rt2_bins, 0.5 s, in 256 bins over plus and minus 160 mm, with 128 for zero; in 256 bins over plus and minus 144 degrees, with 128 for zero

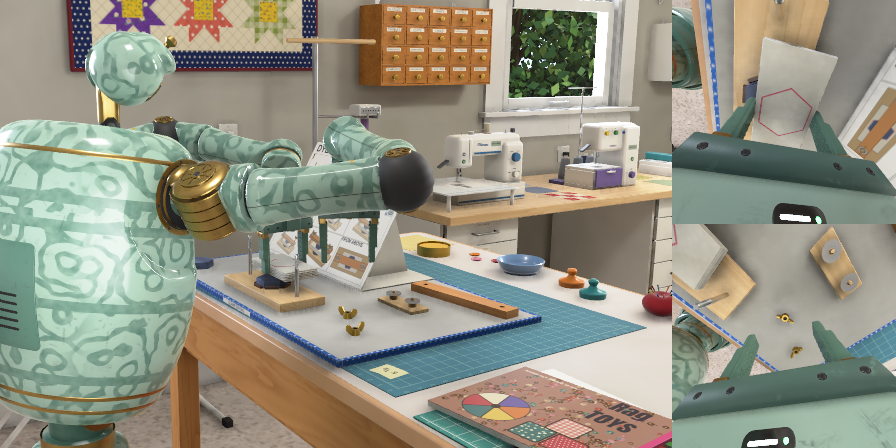R 372 -318 130, 0 0 -100, 60 -80 0, 76. L 428 -126 74, 2 -1 -100, 92 -40 2, 73. Base. Camera -866 -1137 484, 81 55 -20, 57 -82 1

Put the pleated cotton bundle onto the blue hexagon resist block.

0 128 128 128 128 128 128 79 112 134 121 128 128 128 111 128 128 128
